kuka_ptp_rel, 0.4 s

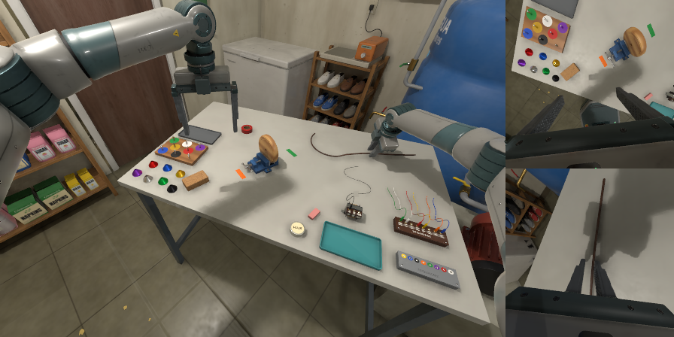R joints 78 49 -90 50 76 -56 105, 799 -625 24, 38 -19 -91, -91 12 -40, 22. L joints 102 15 -88 75 -81 98 -119, 680 43 272, 0 0 -100, 0 -100 0, 128. Torso joints 701. Camera 139 -13 611, 72 -9 -69, -12 -99 0

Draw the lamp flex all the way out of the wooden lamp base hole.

R: PTP_REL {A1 2.75, A2 2.12, A3 -1.56, A4 4.50, A5 -0.38, A6 -1.88, A7 2.64}
L: PTP_REL {A1 0.00, A2 0.04, A3 0.01, A4 0.11, A5 0.00, A6 -0.02, A7 0.06}
